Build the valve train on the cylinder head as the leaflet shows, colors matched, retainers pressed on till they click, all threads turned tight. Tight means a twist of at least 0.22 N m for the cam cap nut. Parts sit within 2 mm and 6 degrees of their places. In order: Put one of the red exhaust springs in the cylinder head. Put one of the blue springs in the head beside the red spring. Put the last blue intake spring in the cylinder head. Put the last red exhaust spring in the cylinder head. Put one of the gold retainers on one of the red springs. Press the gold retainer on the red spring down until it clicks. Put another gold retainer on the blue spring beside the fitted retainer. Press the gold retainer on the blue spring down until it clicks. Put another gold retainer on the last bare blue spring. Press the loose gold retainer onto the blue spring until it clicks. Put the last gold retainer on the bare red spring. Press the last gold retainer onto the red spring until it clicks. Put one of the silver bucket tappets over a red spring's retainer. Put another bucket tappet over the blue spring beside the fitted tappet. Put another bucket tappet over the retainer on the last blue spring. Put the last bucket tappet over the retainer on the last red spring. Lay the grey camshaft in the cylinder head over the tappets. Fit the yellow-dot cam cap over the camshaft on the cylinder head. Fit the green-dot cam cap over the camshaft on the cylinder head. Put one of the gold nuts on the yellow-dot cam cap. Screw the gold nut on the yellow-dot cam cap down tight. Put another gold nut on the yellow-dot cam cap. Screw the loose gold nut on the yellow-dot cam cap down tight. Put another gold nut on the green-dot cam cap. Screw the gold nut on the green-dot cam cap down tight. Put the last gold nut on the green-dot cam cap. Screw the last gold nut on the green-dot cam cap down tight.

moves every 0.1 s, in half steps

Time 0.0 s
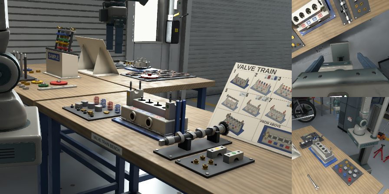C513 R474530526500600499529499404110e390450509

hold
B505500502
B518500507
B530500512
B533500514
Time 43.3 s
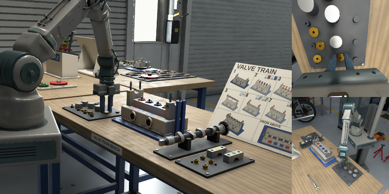C513 R460608635500600499578500562026e447485576

R502480499
R503458498
R509438492
R517426486
R526414478
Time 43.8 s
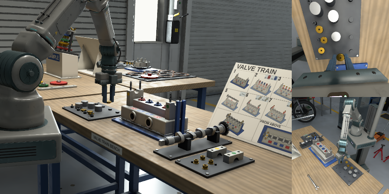C513 R463594633500600500579500562026e445479569

R533408474
R540410467
R545414464
R555420460
R560428457
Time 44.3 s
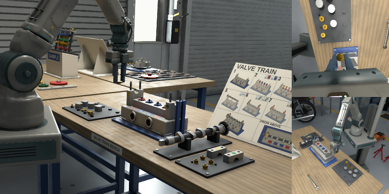C513 R476570623500600500579500562026e444468555

R566442451
R570456446
R571480447
R565506453
R552532462
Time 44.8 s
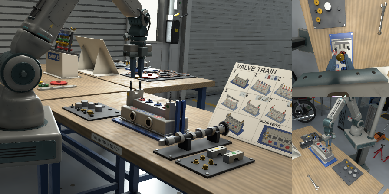C513 R494564610500600499579501562026e447466545

R538550471
R524560482
R512558492
R503546498
R500532500
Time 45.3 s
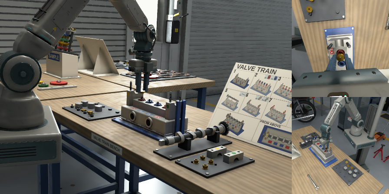C513 R498578606500600499579501562026e454471547

R500514500
R500504500
hold
R501500497
hold
R500500500
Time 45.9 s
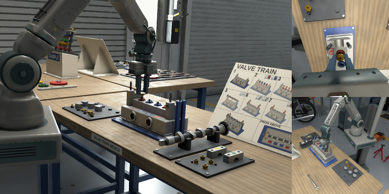C513 R498580606500600499579500562026e454471547

R500504500
R500510500
R500516500
R500514500
R500510500
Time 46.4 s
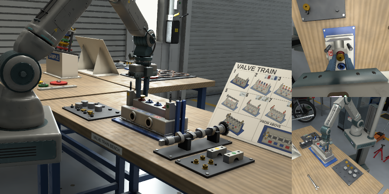C513 R498583606500600499579501562026e456472548

hold
hold
hold
R499500498500500500510
R499500498500500500507
R500500500
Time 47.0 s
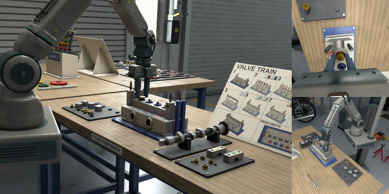C513 R498583606500600499579500562033e456472549

hold
R500494500
R500486500
R500484500
R500490500
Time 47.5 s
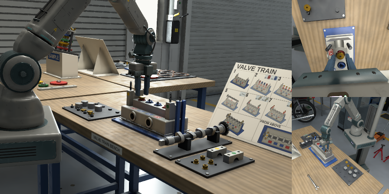C513 R498581606500600499579500562033e455472548

R500496500
hold
R500500500500500500480
hold
hold
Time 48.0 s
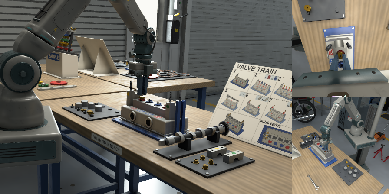C513 R498580606500600499579500562013e455472548

hold
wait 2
R499508498
R499518498
R500522500
R501522502
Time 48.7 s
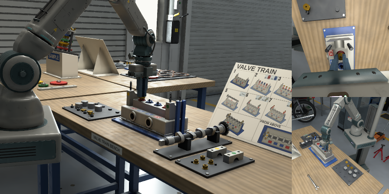C513 R498582606500600500579500562013e455472548

R501530502
R500534500
R500534500
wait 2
R500522500
R500508500
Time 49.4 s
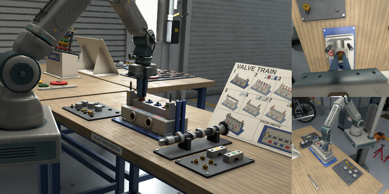C513 R498582606500600499579500562013e456472549

R500490500
R500468500
R496438500500502500500
R488424503
R475430509500504500500
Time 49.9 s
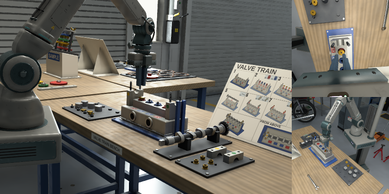C513 R497571607500600499579501561013e451468545

R458444513500508500530
R438466518500512500500
R424488525500514500500
R412512530500516500500
R408532531500518500500
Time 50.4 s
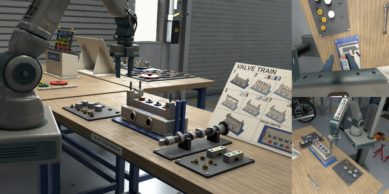C513 R477565613500600499587500550043e441463545

R410546530501518502500
R414556529501516502500
R419566526500516500500
R425572524500514500500
R431574523500512500500e487522554
